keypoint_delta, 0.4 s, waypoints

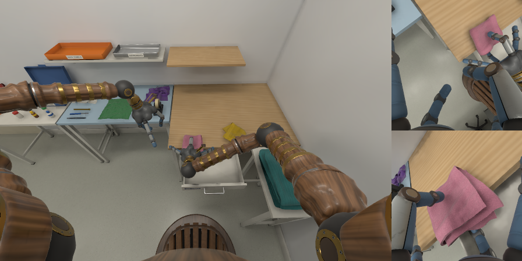R -27 866 525, 3 56 83, -2 83 -56, 78, tips 0 -49 178, 144 0 158, 0 49 178, -145 0 159. L -242 670 549, 26 97 5, 94 -26 20, 44, tips 0 32 179, 146 0 158, 0 -32 179, -146 0 157. Base. Head 0 52. Camera 1659, 0 79 61, 100 0 0

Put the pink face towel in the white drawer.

R500496504500503497500496502t500500500i501500500m500500500r498500498 L500500500505499501496501499t500500500i501500500m500500500r501500500 E500500
